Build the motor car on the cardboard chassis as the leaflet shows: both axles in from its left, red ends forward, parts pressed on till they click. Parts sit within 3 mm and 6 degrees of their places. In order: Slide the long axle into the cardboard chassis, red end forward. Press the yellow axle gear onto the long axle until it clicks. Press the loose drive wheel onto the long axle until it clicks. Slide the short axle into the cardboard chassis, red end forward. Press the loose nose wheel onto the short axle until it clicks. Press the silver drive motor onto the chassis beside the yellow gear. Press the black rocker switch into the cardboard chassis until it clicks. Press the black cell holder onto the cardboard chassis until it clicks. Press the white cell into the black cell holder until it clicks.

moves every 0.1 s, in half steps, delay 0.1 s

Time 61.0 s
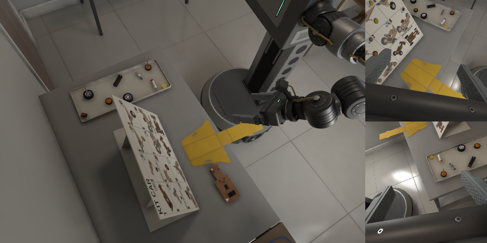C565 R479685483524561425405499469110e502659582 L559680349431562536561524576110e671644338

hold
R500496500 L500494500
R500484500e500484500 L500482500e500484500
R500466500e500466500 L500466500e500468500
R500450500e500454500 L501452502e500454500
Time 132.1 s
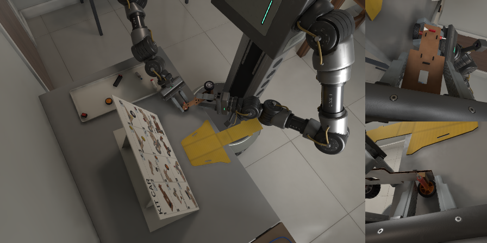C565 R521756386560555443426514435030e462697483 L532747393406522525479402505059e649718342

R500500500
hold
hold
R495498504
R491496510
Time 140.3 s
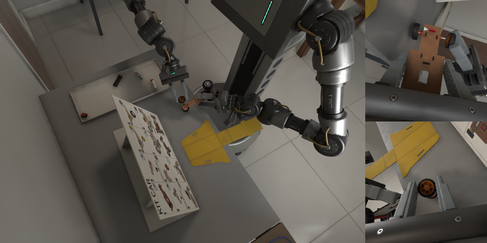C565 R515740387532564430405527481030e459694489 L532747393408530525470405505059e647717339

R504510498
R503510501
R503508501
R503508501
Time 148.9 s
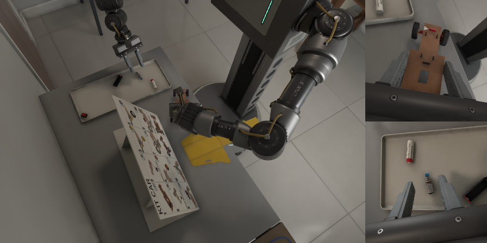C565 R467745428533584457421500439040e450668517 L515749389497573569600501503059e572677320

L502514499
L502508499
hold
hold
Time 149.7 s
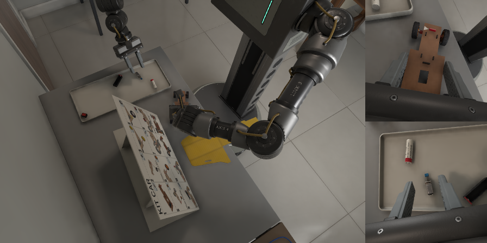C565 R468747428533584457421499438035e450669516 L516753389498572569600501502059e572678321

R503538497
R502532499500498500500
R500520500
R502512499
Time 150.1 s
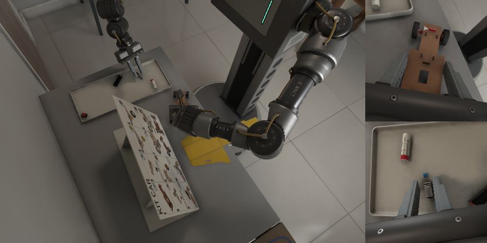C565 R468754427534584458422500437023e450673514 L516753389498572569600501502059e572678321

hold
hold
R500500500500500500485 L500500500500500500515
hold
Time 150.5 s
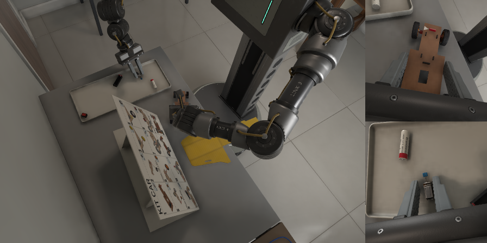C565 R468756427534584458422500437023e451673513 L516753389498572569600501502059e572678321

hold
R500498500
hold
hold
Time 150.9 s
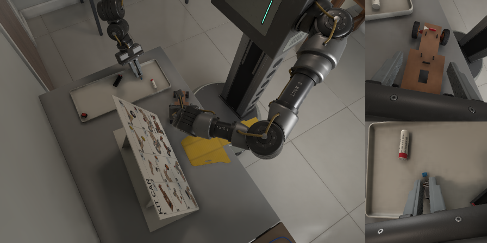C565 R468756427534584458422500437011e451673513 L516753389498572569600501502074e572678321

R500500500500500500496
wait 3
R502492499 L499492498
R502482499 L500482496
R508470494500496500500 L501468491
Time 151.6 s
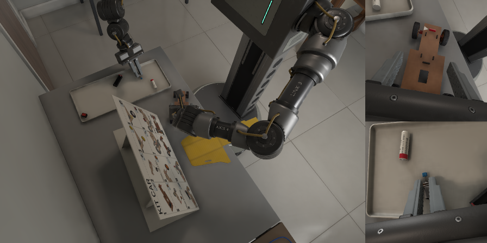C565 R468755427534584458422500437011e450673513 L515752389498572569600501502074e572678321

R521466487500492500500 L501456487
R538468473500484500500 L501448482
R550474465502478499500 L502446480
R559478455502474499500 L503446472502494499500
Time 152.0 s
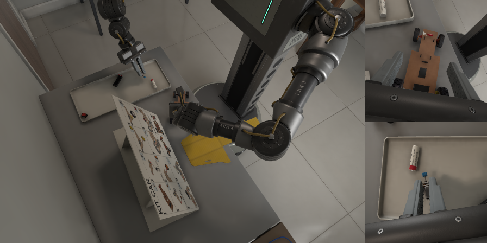C565 R474748423537584461427500431011e449671511 L515743386497572569600501502074e573673318

R562480452500472500500 L506446463502486499500
R561482450500472500500 L508452449502476499500
R559482449500472500500e501488417 L510454437500470500500
R557484450500472500500 L511456430500466500500e576476465
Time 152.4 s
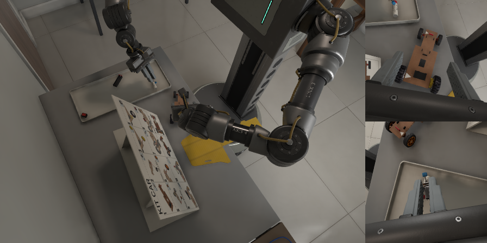C565 R486744413544584469442500418011e448670496 L516732377489572569599501515074e581667312

R555484446500472500500 L511454428502464499500e578474469
R553486447500472500500 L511454428502462499500
R553488445500472500500 L510456426503462501500
R550490444500472500500 L510458426501464502500
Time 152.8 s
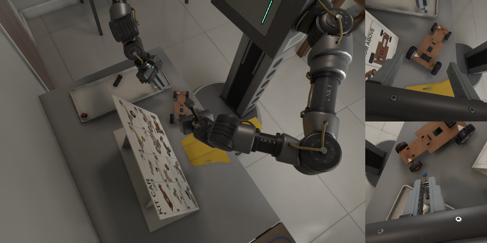C565 R497742402550584479460500408011e450667478 L519723362472572564592500540074e597663305

R548490440500472500500 L510456426500464500500
R547492441500472500500 L512454425502464499500
R546492439498472501500 L512456425502462499500
R542494436498474501500 L512456425501462502500
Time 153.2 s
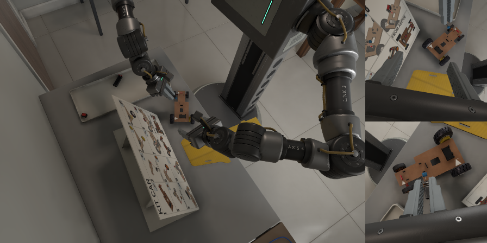C565 R506740390553584489479500402011e457665458 L520714347456571555578500562074e611659302

R538498436500474500500 L512456425501464502500
R531506445500478500500 L512460432500468500500
R523514457498482501500 L510464441500470500500
R513518475499490503500 L505476461500480500500
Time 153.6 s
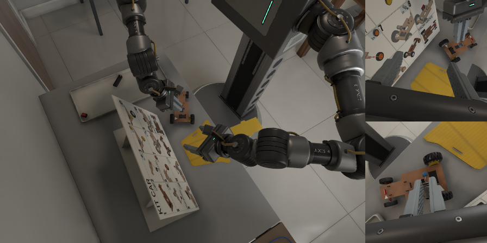C565 R514740377554584498497500400011e468661439 L523705332443571543560500580074e623655302

R504516490 L502486480500488500500
R499510498500500500500 L501494491
hold
R500500500
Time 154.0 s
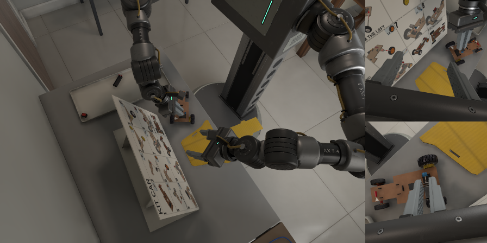C565 R515743375554584500500500400011e473661434 L523702327440571538554500584074e627654302

hold
R503500501
R510504502
R518508501500498500500
R522514501
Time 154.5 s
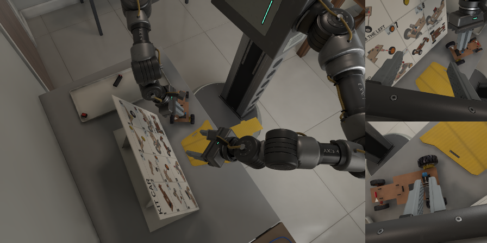C565 R516743375554584500500500400011e473662434 L523703327440571538554500584074e627654302

R522518501500498500500
R516518502
R507514501
R501510502
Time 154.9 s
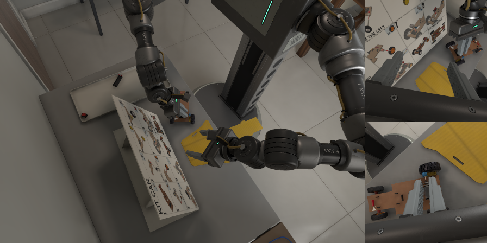C565 R520747375554584501501500400011e475664433 L523703327440571538554500584074e627654302

R501506502
R503504501
R503504501
R503504501
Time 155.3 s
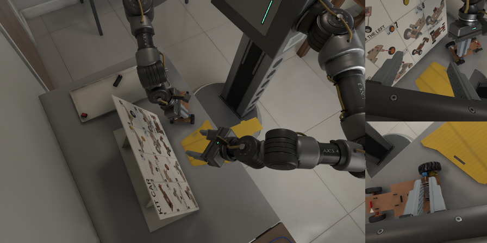C565 R520748375554584501501500400011e475665433 L523703327440571538554500584074e627654302

R500504500
R500504500
hold
hold
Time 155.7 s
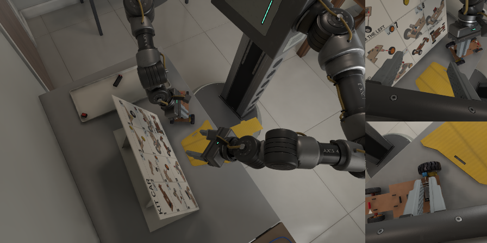C565 R520749375554584501501500400011e476666432 L523703327440571538554500584074e627654302

hold
hold
R500500500
R500504500
R500506500
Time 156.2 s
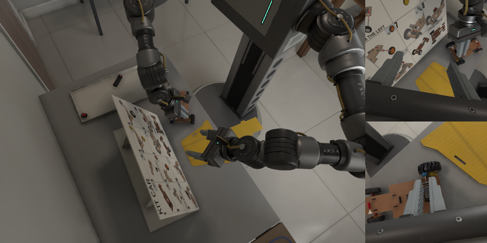C565 R520749375554584501501500400011e476666432 L523703327440571538554500584074e627654302

R501508502
R501510502
R501514502
R500516500
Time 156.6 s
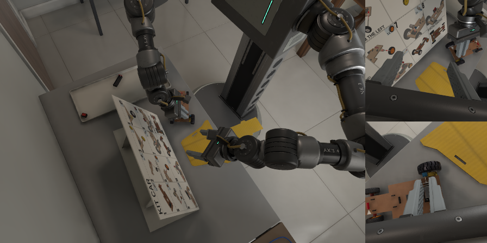C565 R520750375554584500501500400011e476666432 L523702328440571538554500584074e627653302

R500518500
R500518500
hold
hold
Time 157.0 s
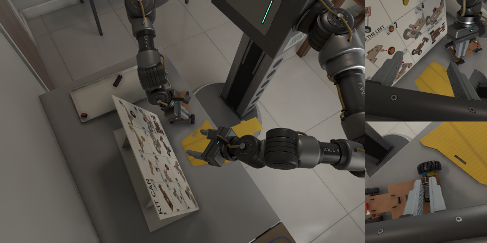C565 R520750375555584500501500400011e476667432 L524702328440571538554500584074e627654302

R501512502
R501508502
R500502500
R500500500500500500510
R500498500500500500508
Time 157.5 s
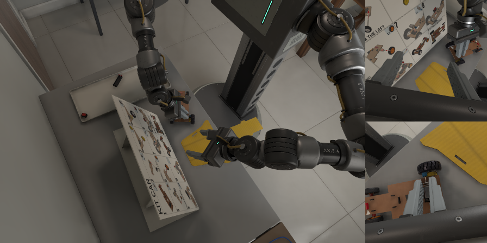C565 R520750375555584500501500400011e476667432 L523703327440571538554500584074e627654302

hold
hold
hold
hold
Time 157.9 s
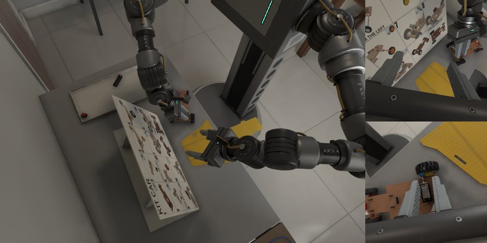C565 R520750375555584500501500400021e476667432 L523702327440571538554500584074e627654302

hold
hold
hold
hold
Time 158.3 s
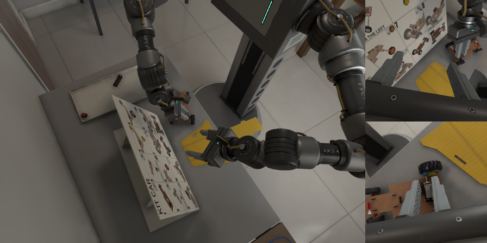C565 R520750375555584500501500400019e476667432 L523702327440571538554500584074e627654302

hold
hold
R499494503
R499484503
